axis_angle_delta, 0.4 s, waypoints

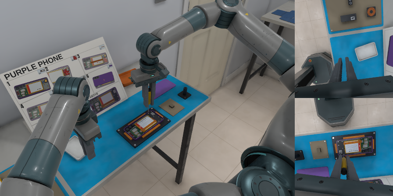R 557 58 932, 0 0 -100, 28 96 0, 14. L 514 372 940, 0 0 -100, 100 -2 0, 13. Base. Camera 83 537 1545, 53 -53 -66, -70 -71 0

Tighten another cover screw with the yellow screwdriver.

right position: 0.1 -0.1 0.0; rotation: 0.00 0.00 1.00 60.0; gripper: 0.0
left position: 0.0 0.0 0.0
base: 0.0 0.0 0.0
